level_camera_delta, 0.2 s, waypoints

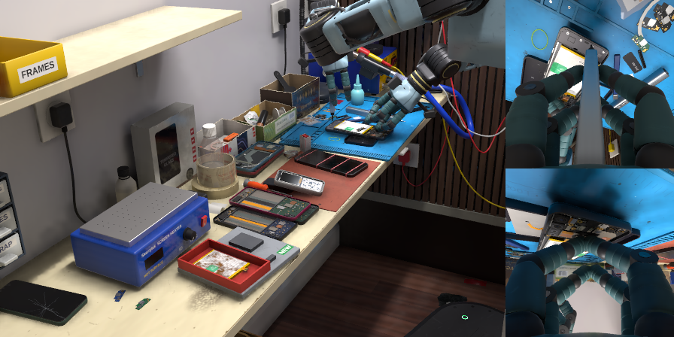R 274 605 1542, -71 70 5, -7 0 -100, 0, tips 17 -8 128, 19 1 126, -19 6 130, -19 -4 129. L 199 558 1618, 17 99 -3, 7 2 100, 7, tips 19 13 131, 19 -10 131, -19 -2 128, -19 8 131. Base. Camera 645, -2 42 91, 100 5 0

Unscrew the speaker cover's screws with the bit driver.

R500510502499500499501t502510496i500487493m500480488r500519489 L494501488500577500493t500485493i499525486m500517490r500477487 B500500500
